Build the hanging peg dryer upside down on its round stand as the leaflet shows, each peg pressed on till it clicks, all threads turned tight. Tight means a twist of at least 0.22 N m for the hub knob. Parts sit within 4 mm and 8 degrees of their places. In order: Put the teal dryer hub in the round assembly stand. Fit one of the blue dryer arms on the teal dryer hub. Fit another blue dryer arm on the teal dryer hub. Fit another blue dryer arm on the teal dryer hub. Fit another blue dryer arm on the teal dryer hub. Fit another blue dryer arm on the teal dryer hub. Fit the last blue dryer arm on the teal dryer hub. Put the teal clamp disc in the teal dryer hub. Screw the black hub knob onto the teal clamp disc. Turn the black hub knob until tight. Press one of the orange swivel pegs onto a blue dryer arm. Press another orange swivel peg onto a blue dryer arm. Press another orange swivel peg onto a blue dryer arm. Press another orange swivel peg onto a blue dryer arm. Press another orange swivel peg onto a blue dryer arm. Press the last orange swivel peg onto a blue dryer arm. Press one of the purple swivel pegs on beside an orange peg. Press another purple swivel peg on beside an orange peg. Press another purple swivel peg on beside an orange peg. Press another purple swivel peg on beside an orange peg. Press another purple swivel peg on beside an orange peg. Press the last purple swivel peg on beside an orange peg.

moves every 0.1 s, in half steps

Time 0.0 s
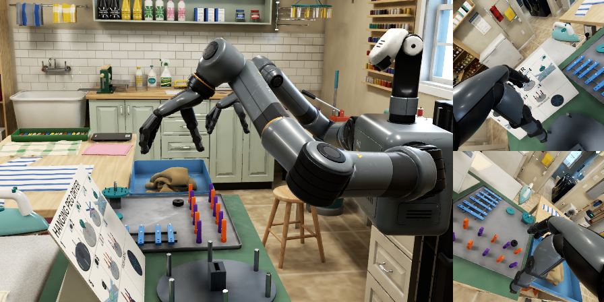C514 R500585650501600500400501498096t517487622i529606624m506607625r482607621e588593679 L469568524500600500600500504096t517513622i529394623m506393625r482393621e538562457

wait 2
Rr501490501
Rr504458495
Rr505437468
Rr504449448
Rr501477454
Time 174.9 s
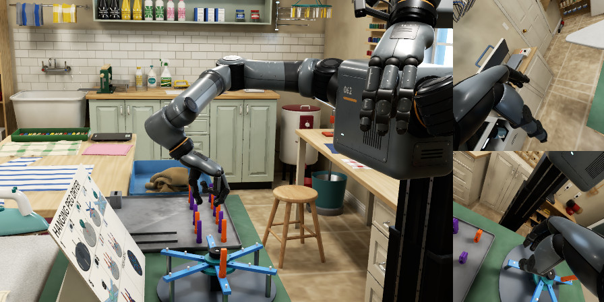C514 R487611558502600502599498489027t517525623i525568625m506569624r487540567e504536627 L555532428501600500546499589096t517513622i529394623m506393625r482393621e657500458

R482512622500546500500e558480595
R481512620500546500500e561476582
R481512618502548500500
R481514620502548500500
R481514618500546502500
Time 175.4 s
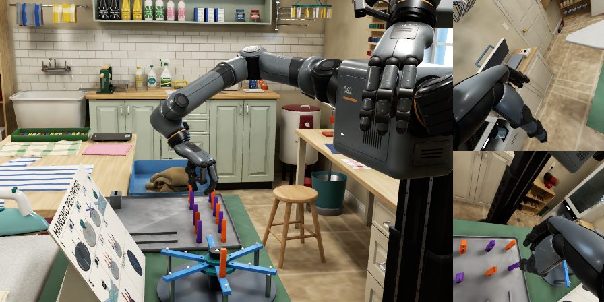C514 R482614592502600501585498447027t517525623i525568625m506569624r487540567e521530650 L555532428501600500546500589096t517513622i529394623m506393625r482393621e657500458

R481516620500546502500
R481516620502546500500
R481518618502544500500
R481520618500544502500
R481522618500542502500
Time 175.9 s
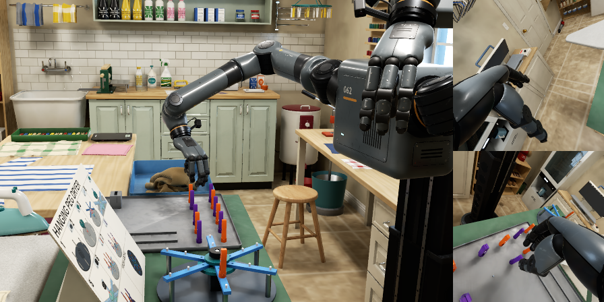C514 R477619624502600500554499416027t517525623i525568625m506569624r487540567e533526659 L555532429501600500546500589096t517513622i529394623m506393625r482393621e657500458

R481522618502540501500
R480524616502538500500
R481528611500536500500e491516496
R483532603500532502500e482524494
R486532581502524501500e482528492
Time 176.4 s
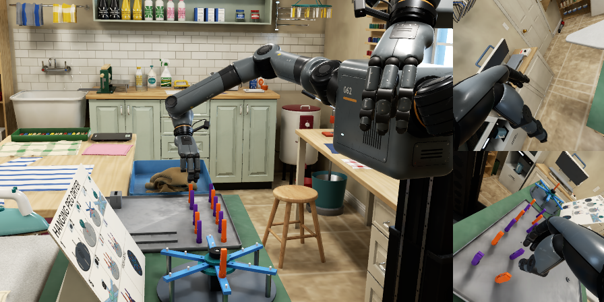C514 R472626656501600500522500402027t517525623i525568625m506569624r487540567e532530659 L555532429501600500546500589096t517513622i529394623m506393625r482393621e657500458

R493534555502516500500
R496520526502508500500
hold
R500500498500500502500
hold
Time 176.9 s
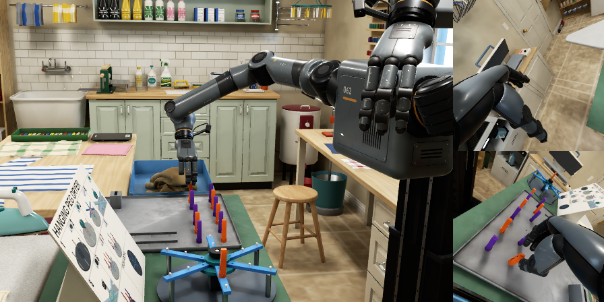C514 R471630663501600501514501401027t517525623i525568625m506569624r487540567e530535658 L555532428501600500546500589096t517513622i529394623m506393625r482393621e657500458

hold
R500506502t500502500i500497500m500497500
R501516504t500503500i500498500m500499500
R500534502t501512497i499494498m500495498r500500498
R500544500t500501500i500499500m500499500r500501500
